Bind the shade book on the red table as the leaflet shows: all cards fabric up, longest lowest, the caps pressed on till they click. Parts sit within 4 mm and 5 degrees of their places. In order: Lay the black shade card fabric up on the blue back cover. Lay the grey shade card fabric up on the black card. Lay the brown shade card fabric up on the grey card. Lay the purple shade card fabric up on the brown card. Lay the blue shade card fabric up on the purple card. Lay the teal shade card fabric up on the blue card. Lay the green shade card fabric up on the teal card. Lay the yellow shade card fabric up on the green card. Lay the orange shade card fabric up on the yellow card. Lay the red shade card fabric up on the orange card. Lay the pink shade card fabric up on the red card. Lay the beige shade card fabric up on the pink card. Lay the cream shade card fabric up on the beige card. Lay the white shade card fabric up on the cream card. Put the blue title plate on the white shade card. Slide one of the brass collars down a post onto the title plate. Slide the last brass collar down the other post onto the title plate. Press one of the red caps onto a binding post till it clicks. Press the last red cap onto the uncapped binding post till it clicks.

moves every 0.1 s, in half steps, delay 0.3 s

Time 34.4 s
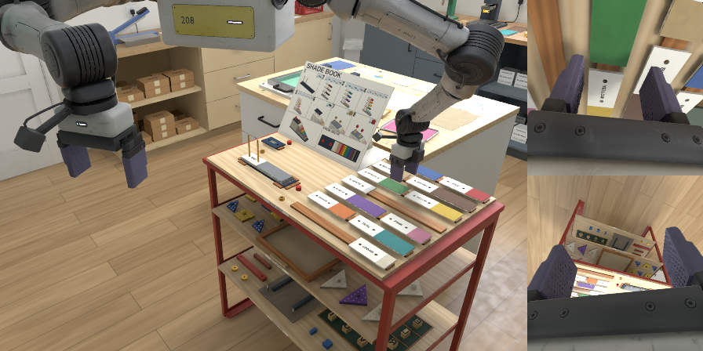C530 R438579394500600500406500535094e389532460 L608669536500600500579501561061e611560484

L584504469e500500496
L555512479
L527518488500498500500
L512512497
hold
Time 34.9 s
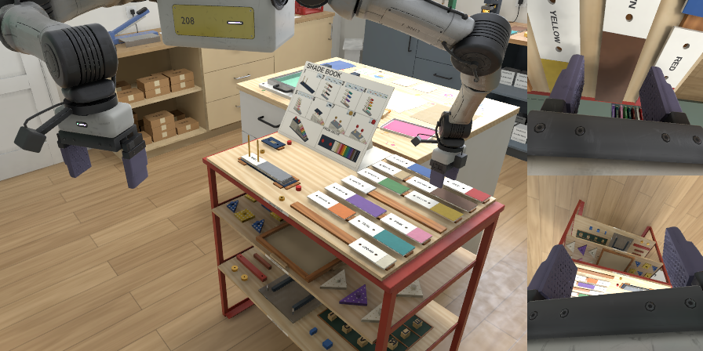C530 R438579394500600500406500535094e389532460 L632670528499600500579501561061e612557484

hold
hold
L498508502500502500506
L498518502
L496532500
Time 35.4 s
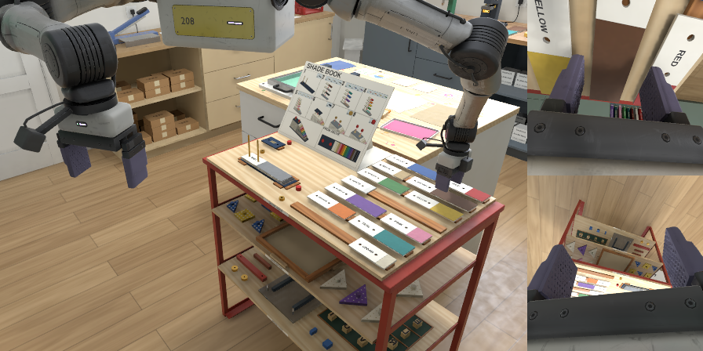C530 R438579394500600500406500535094e389532460 L633671527500600500579500561061e612559484

L496540500500500498500
L498534500
L500524500
L500512500
hold
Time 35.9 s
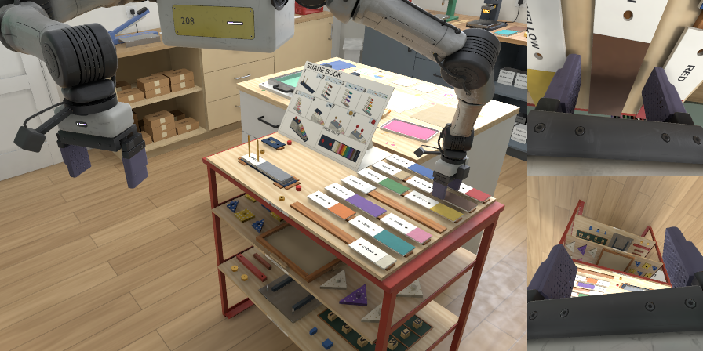C530 R438579395500600500406500535094e389532460 L632679528500600500579500561067e609566487

L500500500
L502500500500500500460
L500500500500500500460
L500500500500500500460
hold
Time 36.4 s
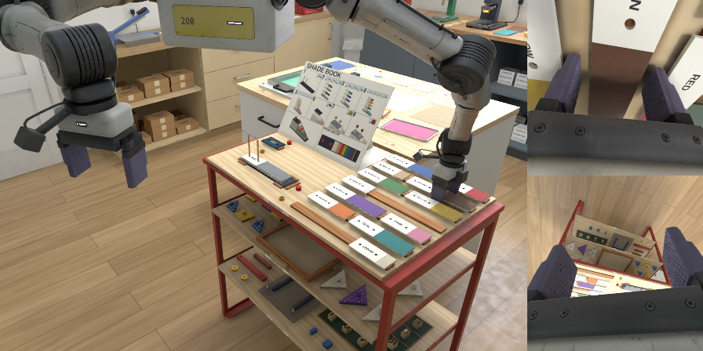C530 R438579394500600500406500535094e389532460 L633681528500600500579500561067e609568487

hold
L500500500500500500460
L500500500500500500460
L500500500500500500490
L498498500500500500490
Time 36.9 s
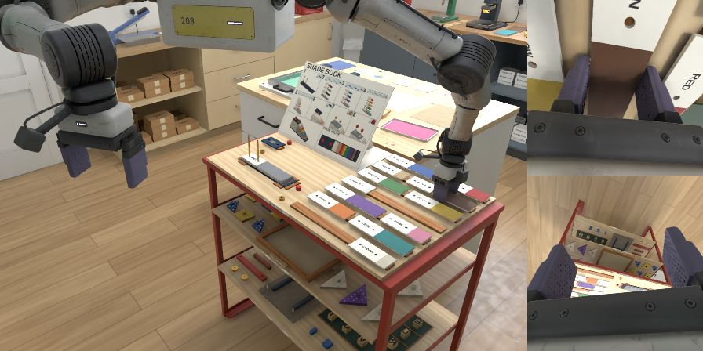C530 R438579394500600500406500535094e389532460 L633681528500600500579500561050e609568487

L498488500500500500490
L492476502
L474460505
L451452511
L427458514
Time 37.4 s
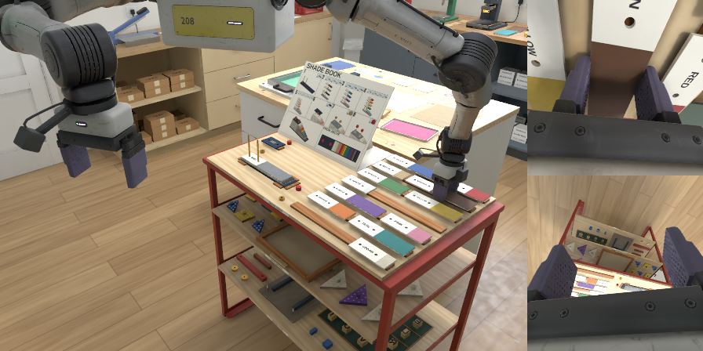C530 R438579394500600500406500535094e389532460 L632678528501600500579500561049e610565486

L411470517
L401476520e499492488
L399476522e495502490
L401478522e494510494
L401480522
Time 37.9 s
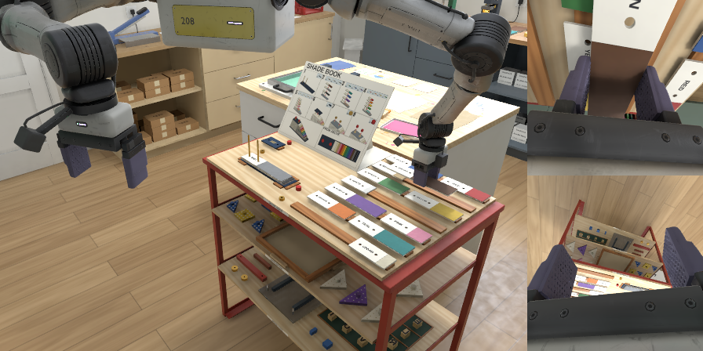C530 R438579394500600500406500535094e389532460 L614669531501600500579499561049e612557484

L401480524
L401480526
L401482528
L402484530
L404484532e471560512
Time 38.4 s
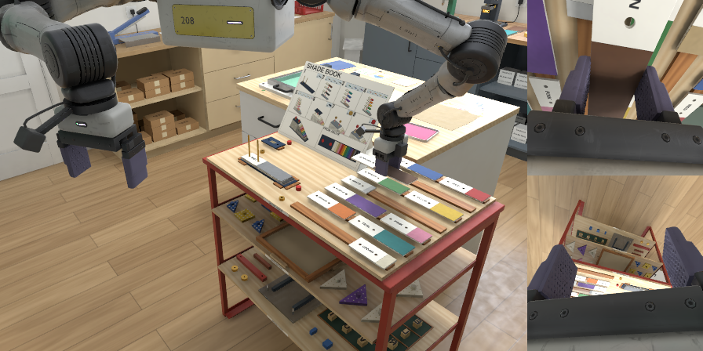C530 R438579394500600500406500535094e389532460 L584662539501600500579500561049e610562483

L404486534
L402488534
L404488538
L404488542
L404490542e442574539
